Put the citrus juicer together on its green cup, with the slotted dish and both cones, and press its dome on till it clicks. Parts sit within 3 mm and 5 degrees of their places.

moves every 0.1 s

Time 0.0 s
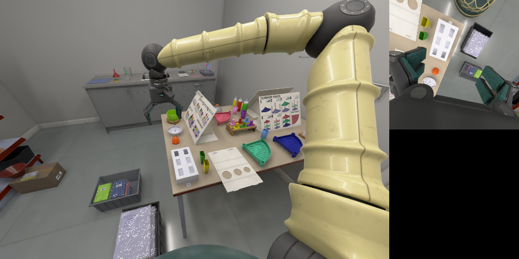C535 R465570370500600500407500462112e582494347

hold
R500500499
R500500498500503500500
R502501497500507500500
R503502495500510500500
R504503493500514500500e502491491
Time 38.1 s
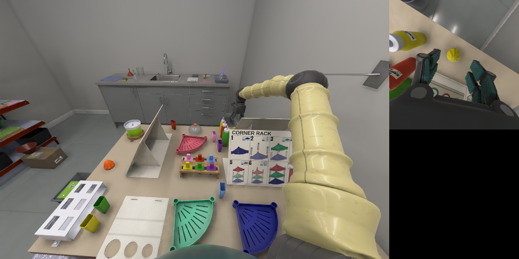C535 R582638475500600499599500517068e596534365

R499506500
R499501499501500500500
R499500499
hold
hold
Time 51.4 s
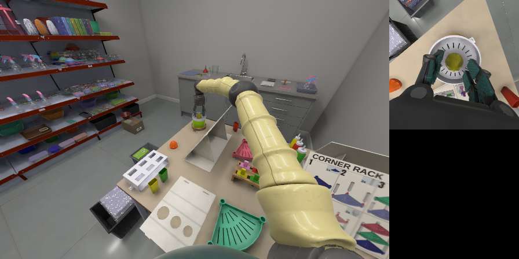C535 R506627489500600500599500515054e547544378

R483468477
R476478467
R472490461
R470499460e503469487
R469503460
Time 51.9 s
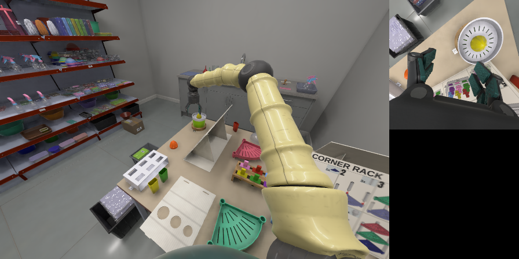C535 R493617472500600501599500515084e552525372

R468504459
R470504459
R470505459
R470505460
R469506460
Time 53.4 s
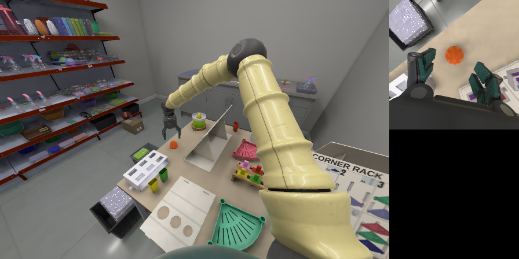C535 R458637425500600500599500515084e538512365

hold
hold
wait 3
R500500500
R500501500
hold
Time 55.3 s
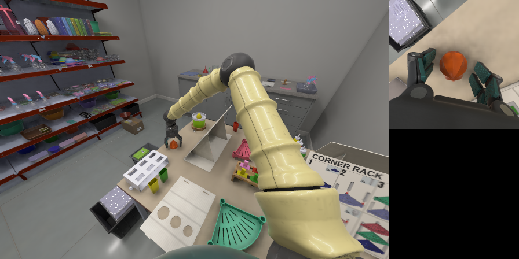C535 R459656425500600500599500515084e534521369

R499502500
hold
hold
R500500499500500500467
R500499499
hold
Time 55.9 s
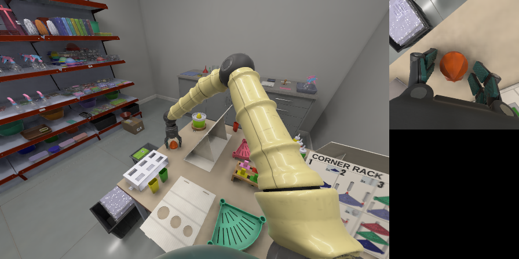C535 R459657425500600500599500515071e533521370

hold
hold
hold
hold
hold
R500485500
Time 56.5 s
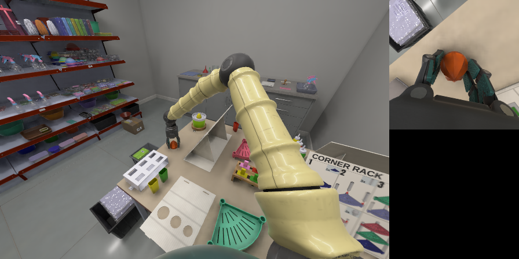C535 R459656425500600500599500515055e534521370

R500469500
R500457500
R502453501
R507452509e513479489
R512455516
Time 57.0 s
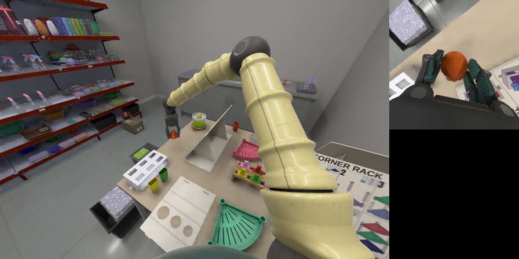C535 R460634427500600500599500515055e540510364

R518463524
R523472532
R527481538
R529488540
R530493540
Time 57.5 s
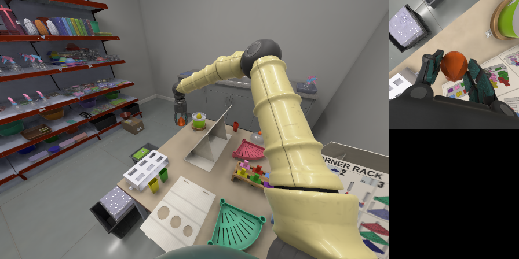C535 R475619447500600499599501515055e549512366

R529494540e506514508
R529495541e503516508
R529495540
R530495540
R530495541
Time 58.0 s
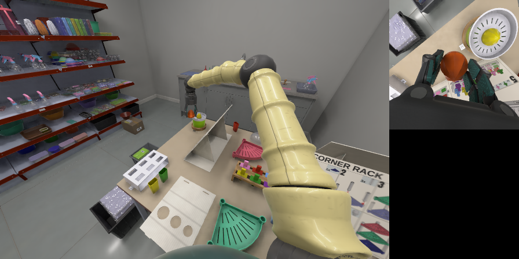C535 R491616470500600499599500515055e552523371

R529498540
R527500538
R524506534
R520512528
R513517519
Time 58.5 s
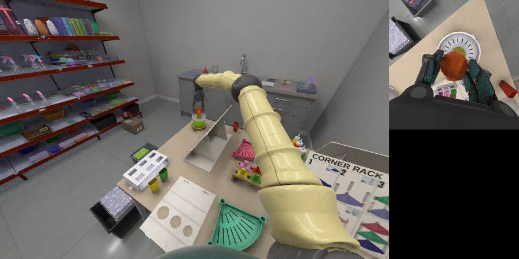C535 R505620488499600499599501515055e548539377

R506518510
R502513503
R500506500
R499502499
hold
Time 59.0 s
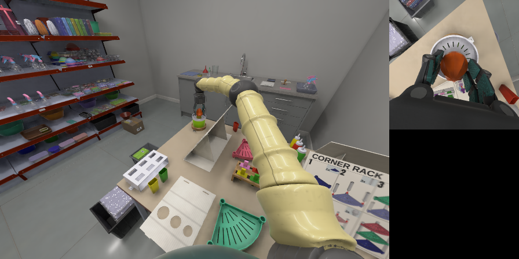C535 R506625490500600500599500515055e547545379

hold
hold
R499507500
R499515500
R499517499
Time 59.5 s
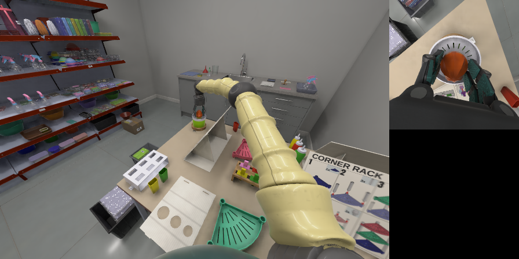C535 R506630490500600500599500515055e547547379

R499513499
R499507499
R499504500e497501500
hold
hold
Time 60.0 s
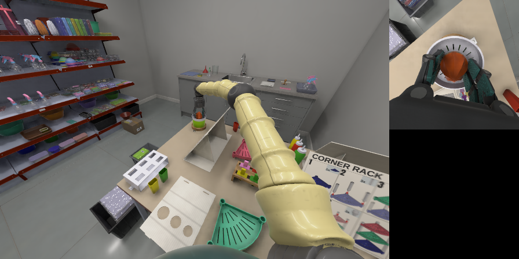C535 R506633490500600500599500515055e546548380

hold
R500500499500500500510
hold
hold
hold
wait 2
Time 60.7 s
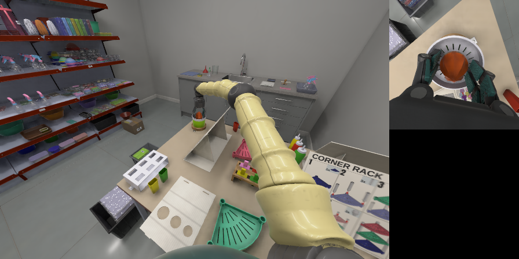C535 R506633490500600500599500515066e546548379

R499484499
R500467499
R504454497
R509451494
R517451492
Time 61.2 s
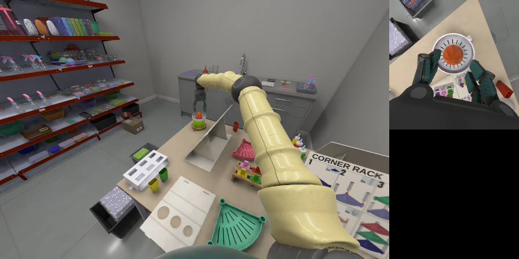C535 R508615489500600500599500515066e550539377

R524454488e522465487
R529456486
R532458484
R533461483
R533464484
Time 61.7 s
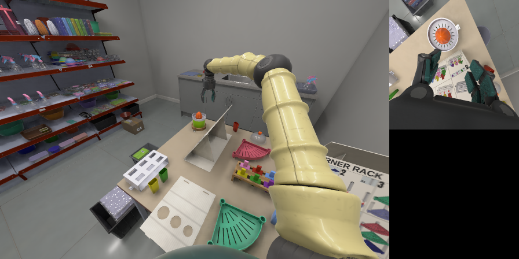C535 R524592481500600501599500515066e566521369

R530468486
R526472487
R520477490
R515482492
R508491496
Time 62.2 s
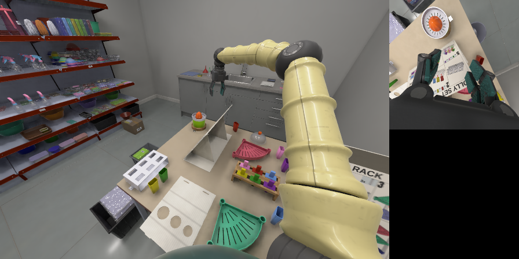C535 R537578475499600500599500515066e578512362

hold
R499500500
hold
hold
hold
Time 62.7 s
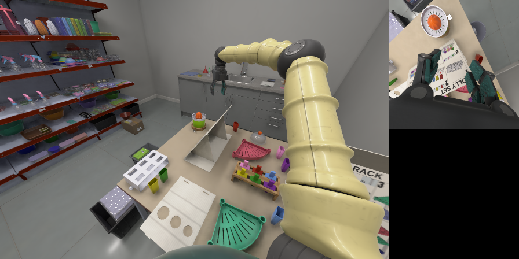C535 R538577475500600500599500515066e578512361

B500500496
B500500483
B500500465
R504499498 B500500451
R504499498 B500500442
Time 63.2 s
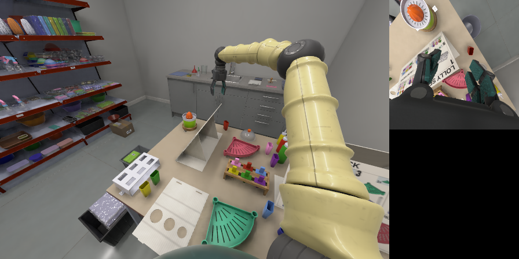C535 R538577475500600500599500515066e578512361

R501499499 B500500438
B500500441
B500500451
B500500465
R497500500 B500500483
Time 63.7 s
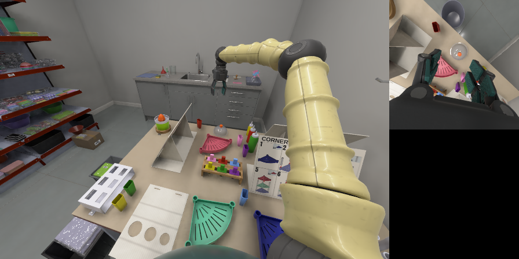C535 R538577475499600500599501515066e578512361

R496500500
R495499500
hold
R500499499
hold
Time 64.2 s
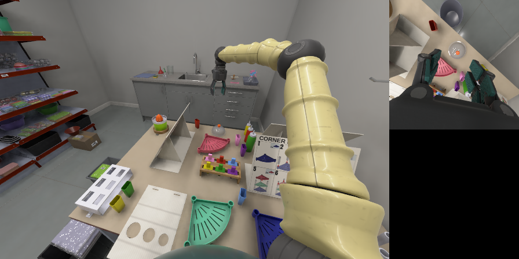C535 R537577475500600500599500515066e578512361

hold
hold
hold
hold
R502513498500500500489
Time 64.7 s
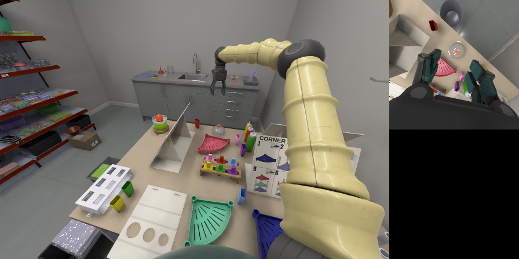C535 R537577475500600500599500515066e578512361

R505528496
R508540494
R509545494
R508548493
R508547493
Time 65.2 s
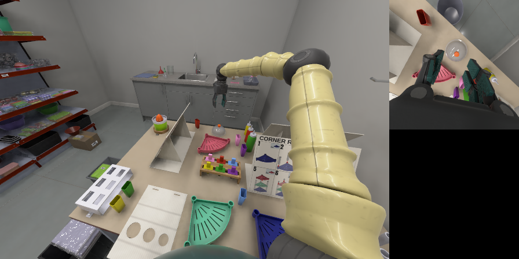C535 R542601472500600500599500515055e585518362

R508547493e509512503
R508546494
R506542495
R505536496
R503530497
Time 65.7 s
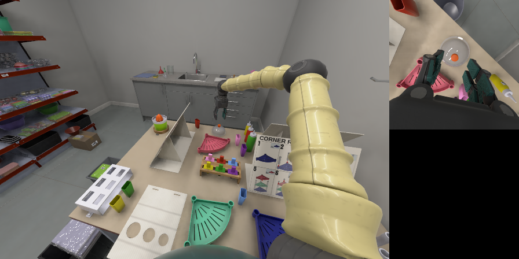C535 R546625469500600500599500515055e589525364

R502522498
R500514498
R499506499
R499502499
hold
